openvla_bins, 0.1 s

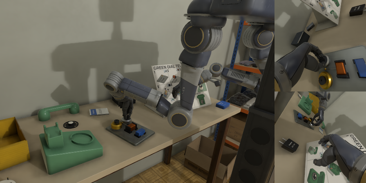R 245 33 1049, -38 82 43, -91 -25 -33, 63, tips 14 7 125, 24 85 125, 6 86 126, -9 40 66, -21 39 59. L -53 121 941, -5 94 34, -35 30 -89, 17, tips 17 -30 124, 24 -62 125, 6 -62 125, -10 -41 57, -21 -40 51. Base. Camera 489, 5 -94 -34

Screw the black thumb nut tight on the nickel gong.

128 128 128 128 128 128 168 128 128 128 128 128 128 128 128 128 128 128 128 128 128 128 128 128 128 128 129 128 6 127 127 128 128 128 128 128 128 128 128 128 128 128 127 127 128 128 128
